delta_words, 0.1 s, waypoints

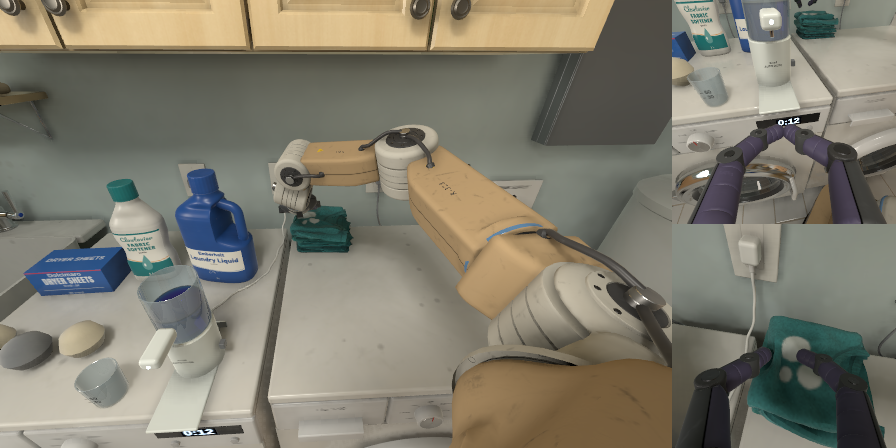R -101 376 693, -6 60 80, 99 -8 14, 26, tips 0 -22 146, 0 21 146. L -257 440 93, 8 41 91, 100 0 -9, 0, tips 0 7 145, 0 -7 146. Base. Head -49 32. Camera 500, 0 52 85, 100 0 0

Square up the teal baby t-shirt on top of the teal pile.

R right 25 up 10 near 15 cw 3 tipleft 2 close 1t500500500i500500500 L down 1 tipaway 0t500498499i500504498 B500500500 E502500
